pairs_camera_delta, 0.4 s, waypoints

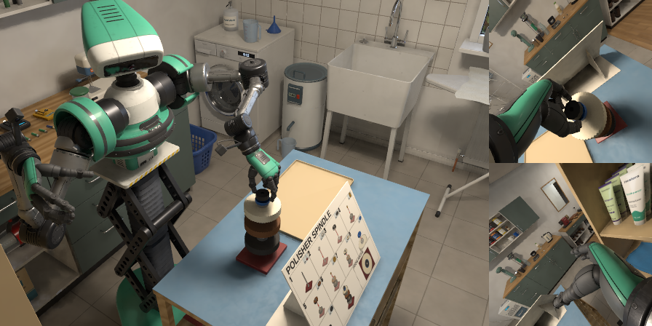R -350 61 884, 95 26 15, -4 61 -79, 96, tips 15 -12 123, 21 106 124, 4 106 125, -13 107 122, -28 104 102. L 56 92 1261, 1 82 58, -79 -35 50, 31, tips 15 -15 124, 15 -79 126, 6 -44 74, -10 -40 65, -21 -40 58. Base. Camera 1076, -2 -81 -58

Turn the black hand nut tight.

R: position x=+0 y=+0 z=+0 rotation rx=-0.1 ry=+0.0 rz=+0.0 thumb thumb_x=+0 thumb_y=+0 thumb_z=+0 | L: position x=+0 y=+0 z=-1 rotation rx=-0.1 ry=-45.2 rz=-32.5 grip=-1 thumb thumb_x=+0 thumb_y=+0 thumb_z=+0 index index_x=+0 index_y=+0 index_z=+0 middle middle_x=+0 middle_y=+0 middle_z=+0 ring ring_x=+0 ring_y=+0 ring_z=+1 little little_x=+0 little_y=+0 little_z=+0 | base forward=+0 left=+0 turn_left=+0.0
